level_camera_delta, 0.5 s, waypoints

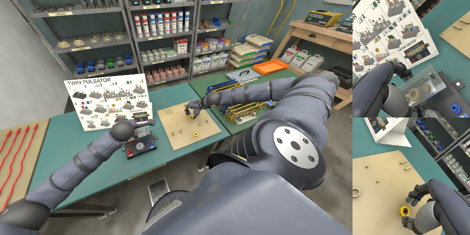R 96 576 483, 0 100 0, -70 0 71, 28, tips 15 25 124, 24 69 126, 7 68 125, -10 40 66, -21 39 59. L -210 533 320, -2 100 1, 39 2 -92, 64, tips 15 -6 124, 24 -86 125, 7 -86 126, -10 -42 56, -22 -41 51. Base. Head -39 51. Camera 616, 0 78 63, 100 0 0

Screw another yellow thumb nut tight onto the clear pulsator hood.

R500500500500500500501t500500500i500500500m500500500r500500500l500500500 L500492500500500500511t500504500i500494500m500493500r500501507l501502506 B500500500 E501500
